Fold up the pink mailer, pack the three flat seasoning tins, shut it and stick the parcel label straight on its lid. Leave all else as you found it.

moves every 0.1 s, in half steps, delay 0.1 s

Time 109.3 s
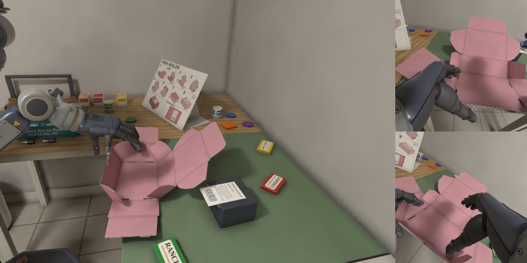C527 R442596405516594529590474534096t515488623i521606624m504606626r487607622l472603603e361600341 L436625441543569442415511449096t515512623i522395624m505397626r487394622l472398603e317594434

R537554398524510537500 Lm499499500
R545568408527510540500 Lm500499500
R540562429525510533500 Li499500500
R521534464514506518500 Lm501500500
Li499500500
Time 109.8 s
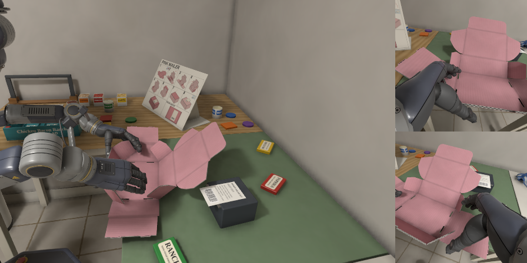C527 R451611380489586550598499522096t515488623i521606624m504606626r487607622l472603603e361600342 L436625441543569442415511449096t515512623i522395624m503394625r487394622l472398603e317594434

hold
hold
hold
L500500500
R500500500
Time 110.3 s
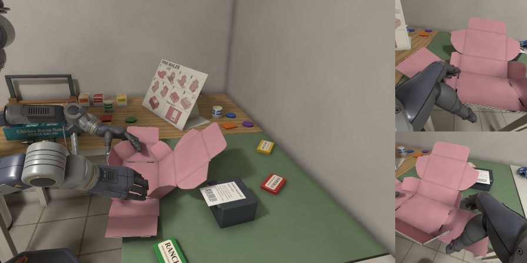C527 R452612379488585552598501521096t515488623i521606624m504606626r487607622l472603603e362600342 L436625441543569442415511449096t515512623i521395624m504394625r487394622l472398603e317594434

hold
hold
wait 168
R494496507497500497500t500502501i500499501m500499500r500499500l500499501 L498494500
R472474538479502485500t500513502i500486502m500491500r500491500l500492504 L498474501
R446454571462504468500t500513501i500484501m500488499r500488500l500491505 L498450501
